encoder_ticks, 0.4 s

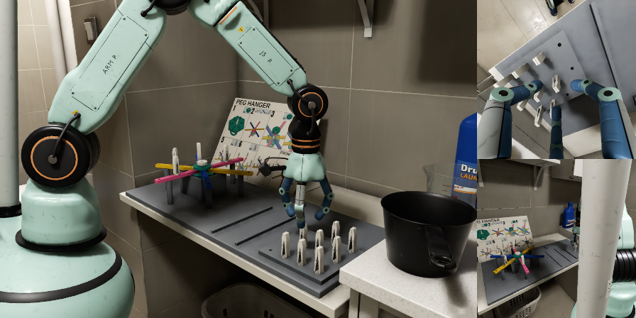R joints 35 23 107 8 43 -69, 370 -269 105, 0 0 -100, 88 48 0, 52, tips 0 -34 147, 30 17 146, -29 17 146. Torso joints 257. Base. Camera -288 -783 479, 65 71 -28, 73 -68 -2
2447,2310,3268,2134,2538,1261,52,0,-34,147,30,17,146,-29,17,146,257,0,0,2048

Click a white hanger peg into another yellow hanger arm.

2443,2347,3275,2140,2494,1245,18,0,-12,147,13,8,147,-13,7,147,257,0,0,2048
